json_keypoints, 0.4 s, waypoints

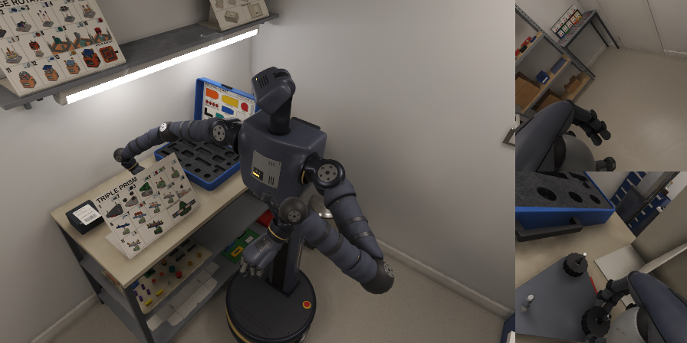R 201 -676 31, 1 0 -100, -42 91 -1, 32, tips 14 23 124, 24 69 125, 6 70 124, -10 40 63, -21 40 57. L 437 201 385, 0 0 -100, -94 34 0, 21, tips 15 -29 125, 24 -65 125, 7 -65 125, -10 -41 66, -21 -39 60. Base. Camera 868 522 1192, -62 -46 -64, -61 79 2
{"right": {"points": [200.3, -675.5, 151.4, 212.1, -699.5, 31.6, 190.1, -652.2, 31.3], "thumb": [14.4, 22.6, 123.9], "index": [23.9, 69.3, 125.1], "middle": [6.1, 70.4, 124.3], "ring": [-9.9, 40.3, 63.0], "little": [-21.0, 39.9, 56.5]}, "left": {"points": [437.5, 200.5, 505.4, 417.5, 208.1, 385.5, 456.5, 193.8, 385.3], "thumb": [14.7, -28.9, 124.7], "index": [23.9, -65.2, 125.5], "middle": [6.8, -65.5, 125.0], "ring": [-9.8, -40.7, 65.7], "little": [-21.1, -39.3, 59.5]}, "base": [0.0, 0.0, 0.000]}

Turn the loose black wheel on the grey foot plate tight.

{"right": {"points": [199.5, -674.3, 152.2, 193.5, -692.1, 32.1, 206.9, -656.9, 32.2], "thumb": [17.4, 45.7, 117.9], "index": [22.4, 57.6, 122.3], "middle": [6.3, 60.6, 121.4], "ring": [-9.9, 40.4, 59.1], "little": [-20.8, 39.7, 53.3]}, "left": {"points": [436.7, 201.8, 505.4, 416.4, 209.5, 385.5, 456.2, 194.9, 385.3], "thumb": [14.6, -28.4, 124.9], "index": [24.1, -65.6, 124.9], "middle": [6.8, -65.3, 124.9], "little": [-21.7, -39.4, 59.0]}, "base": [0.8, -0.1, -0.001]}
